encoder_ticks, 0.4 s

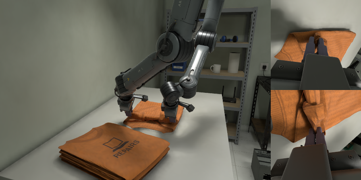R joints 8 -5 -92 52 49 -94 31, 184 -39 48, 9 -58 -81, 12 -80 59, 7. L joints 6 1 -20 56 -35 -30 57, 411 -9 49, 20 -56 -80, 12 -80 59, 11. Torso joints 703. Base. Camera -101 915 459, 44 -86 -26, -89 -46 1
2143,1990,999,2643,2602,974,2406,7,2121,2055,1820,2681,1651,1704,2700,11,703,0,0,2048

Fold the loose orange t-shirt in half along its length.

2145,1987,992,2645,2605,966,2407,29,2117,2060,1824,2694,1643,1698,2705,27,703,0,0,2048
